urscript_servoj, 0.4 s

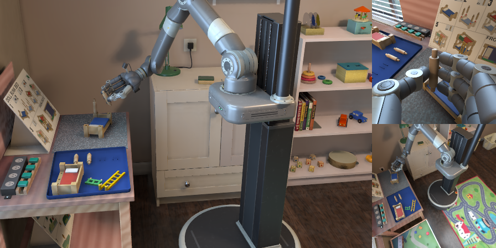R joints 71 51 12 105 61 68 -80, 550 -371 184, 86 33 -40, 35 -94 0, 13, tips 0 -19 176, 30 17 178, 0 17 178, -30 17 178. Torso joints 773. Base. Camera 736 1561 933, -25 -87 -42, -96 28 1
servoj([1.2364, 0.8906, 0.2054, 1.8253, 1.0730, 1.1882, -1.3925])
rq_move(234)
set_thumb([0.000, -0.019, 0.176])
set_index([0.030, 0.017, 0.178])
set_middle([0.000, 0.017, 0.178])
set_ring([-0.030, 0.017, 0.178])
set_torso([0.773])
set_base([0.000, 0.000, 0.0000])

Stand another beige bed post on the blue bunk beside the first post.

servoj([1.3909, 1.2185, 0.2689, 1.7418, 1.3569, 1.4401, -1.8415])
rq_move(255)
set_thumb([0.000, -0.012, 0.174])
set_index([0.030, 0.013, 0.176])
set_middle([0.000, 0.013, 0.177])
set_ring([-0.030, 0.015, 0.176])
set_base([0.000, 0.000, -0.0003])
